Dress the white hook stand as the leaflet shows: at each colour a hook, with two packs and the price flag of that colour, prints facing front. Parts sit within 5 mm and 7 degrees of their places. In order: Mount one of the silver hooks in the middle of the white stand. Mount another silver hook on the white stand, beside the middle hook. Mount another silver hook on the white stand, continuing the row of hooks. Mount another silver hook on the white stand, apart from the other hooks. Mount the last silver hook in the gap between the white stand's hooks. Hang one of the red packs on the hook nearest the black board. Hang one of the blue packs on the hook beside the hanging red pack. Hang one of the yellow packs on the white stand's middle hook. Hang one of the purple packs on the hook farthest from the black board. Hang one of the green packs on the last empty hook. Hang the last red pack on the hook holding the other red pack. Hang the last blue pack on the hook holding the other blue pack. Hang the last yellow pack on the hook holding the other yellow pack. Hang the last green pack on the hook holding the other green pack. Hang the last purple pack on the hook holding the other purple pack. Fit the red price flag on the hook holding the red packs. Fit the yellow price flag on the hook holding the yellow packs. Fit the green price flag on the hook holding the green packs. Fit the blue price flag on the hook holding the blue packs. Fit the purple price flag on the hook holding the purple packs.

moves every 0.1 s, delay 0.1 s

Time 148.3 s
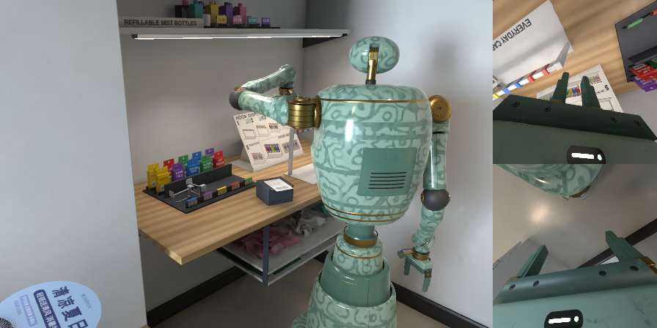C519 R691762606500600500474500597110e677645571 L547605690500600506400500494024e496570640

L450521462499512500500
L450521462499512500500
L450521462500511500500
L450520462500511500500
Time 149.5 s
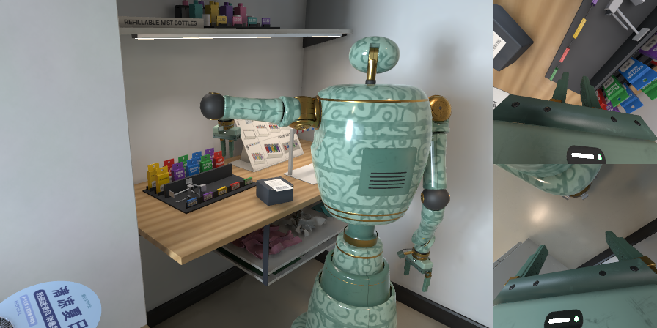C519 R691762606500600500474500597110e677645571 L483632643503600506410501544024e478562569

L450520462500512501500e507496480
L451520462500512501500e505500486
L452519464500511500500e503502491
L456518467500510500500e501506495
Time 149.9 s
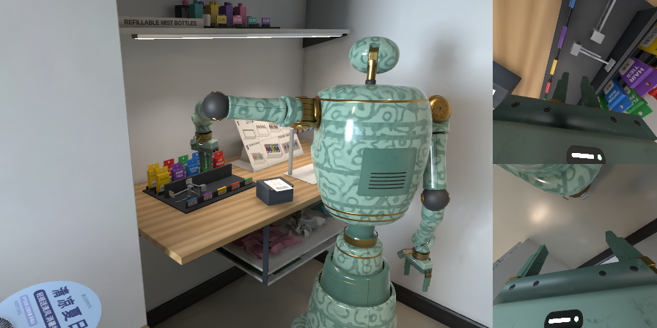C519 R691762606500600500474500597110e677645571 L461641627504600505419500559024e481561560

L462515472500509501500
L474511480500507501500
L484506488500504501500
L492503495500502500500
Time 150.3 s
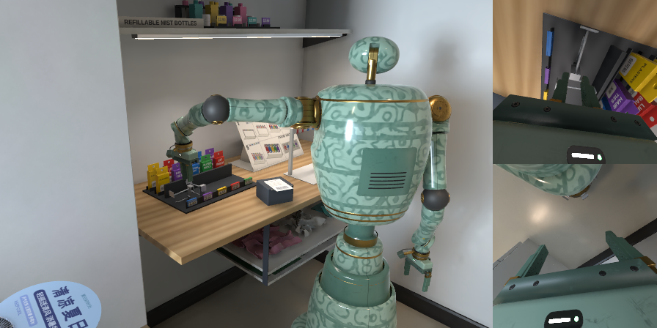C519 R691762606500600500474500597110e677645571 L445648615505600505427500568024e481563559

L497501498
hold
hold
hold
L499504500500501501500
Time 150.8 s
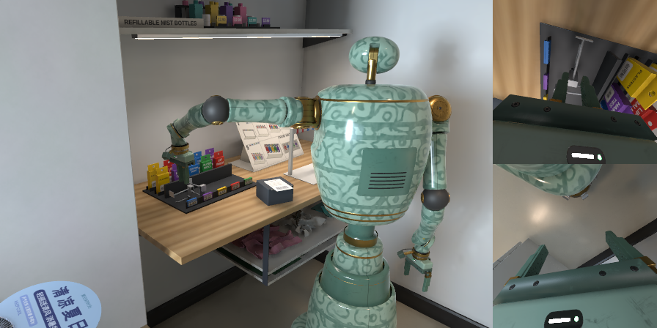C519 R691762606500600500474500597110e677645571 L443649614505600505428500570024e481564559

L498510499
L498517499
L499522499
L500521500
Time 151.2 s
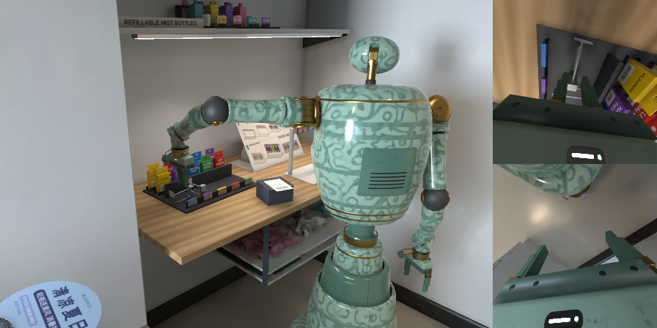C519 R691762606500600500474500597110e677645571 L442653613505600505429500570024e480565561

L500516500
L500509499
L500503500
hold
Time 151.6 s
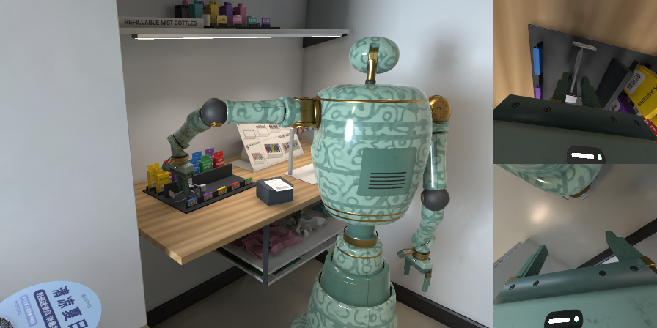C519 R691762606500600500474500597110e677645571 L442660614505600505429500570024e479567564

hold
L501500500501500500476
hold
L500499500500500500500
hold
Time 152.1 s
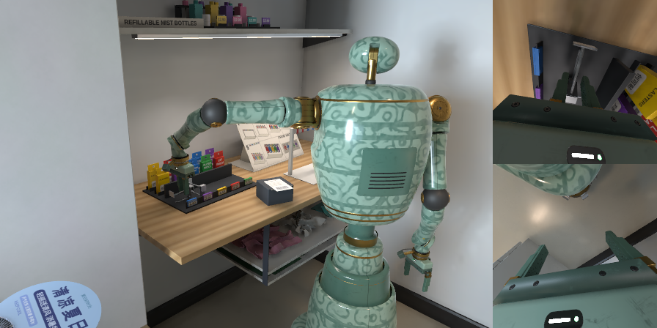C519 R691762606500600500474500597110e677645571 L442660614505600506429499570024e479567564

hold
hold
hold
hold
L500493500
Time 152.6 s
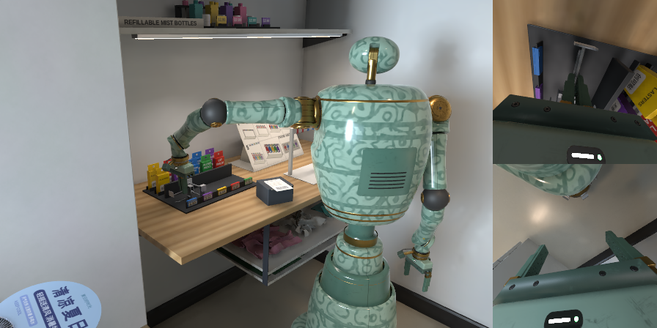C519 R691762606500600500474500597110e677645571 L442660614505600505429499570004e479567564

L500485500
L501471500
L502461501500499500500
L510457505500495500500e507491484
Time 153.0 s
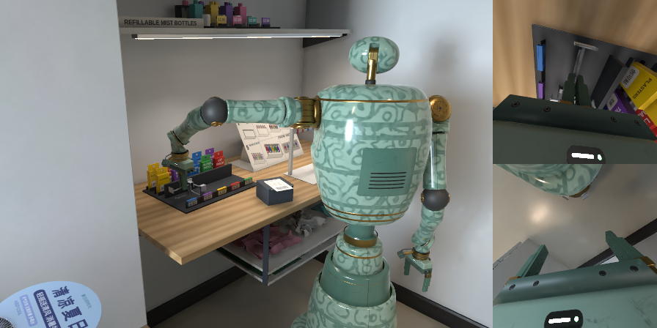C519 R691762606500600500474500597110e677645571 L442654614504600506429499570004e480565561

L521459512500490500500e507490486
L534464521499486500500
L545470528499484500500
L552474533499484499500
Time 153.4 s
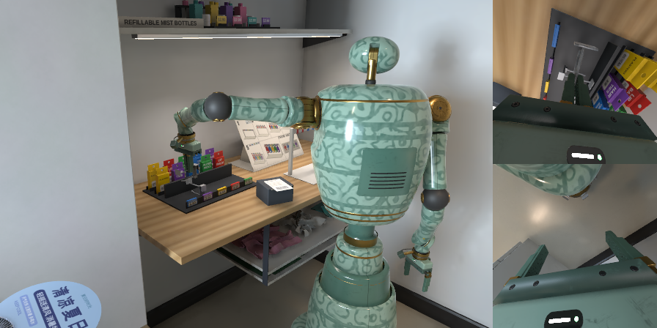C519 R691762606500600500474500597110e677645571 L450637618503600506420499560004e483559555

L555477533499484499500
L556479533500484499500e495496515
L556479534500483499500e492502521
L555479534500483499500e490505528
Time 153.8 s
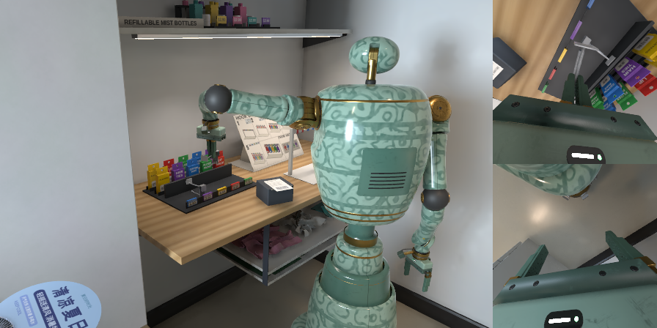C519 R691762606500600500474500597110e677645571 L473626632501600505408499540004e482555559

L556480534499484500500e487512535
L556480534499484500500
L556479534499484499500
L556480533499483499500
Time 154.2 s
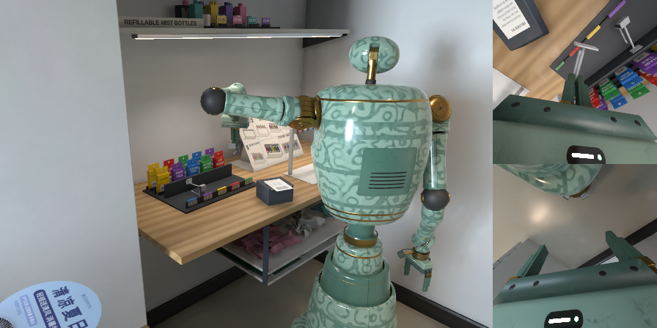C519 R691762606500600500474500597110e677645571 L496617646499600504401499516004e477560574

L555480533500483499500
L554479534500484500500e513535581
L556478535500484500500e518503576
L557477535500484500500e522479568
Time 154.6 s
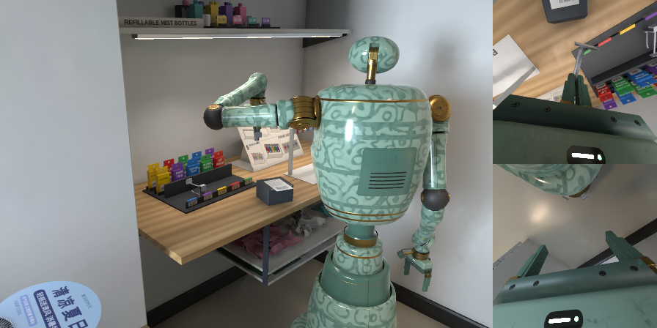C519 R691762606500600500474500597110e677645571 L519609660500600503400500491004e478579604

L556478533500483500500e526466559
L555478532500483499500e531466553
L555478533500483499500e537471550
L555480533500484499500e542470545
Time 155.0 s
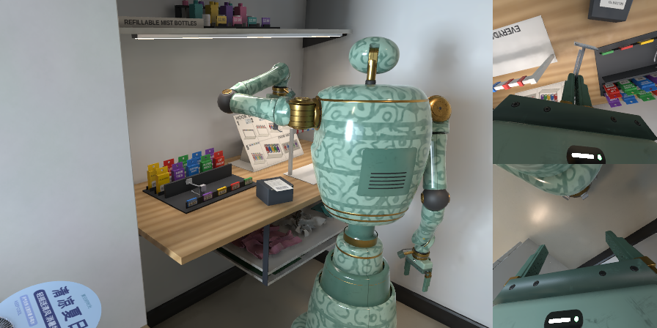C519 R691762606500600500474500597110e677645571 L543599674498600502405499468004e489567631

L555483533500484499500e545469539
L552491531501485499500e544479533
L546504527501486499500e540494528
L533521520501487498500e528511521
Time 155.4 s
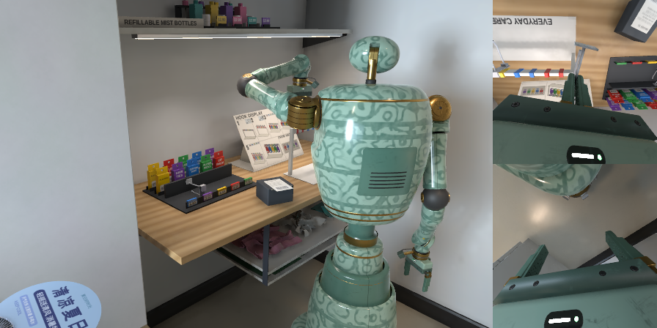C519 R691762606500600500474500597110e677645571 L566592687498600501415498447004e509555649

L521533513501488498500
L510530506501491499500
L504521502500495499500
L501512500500497499500
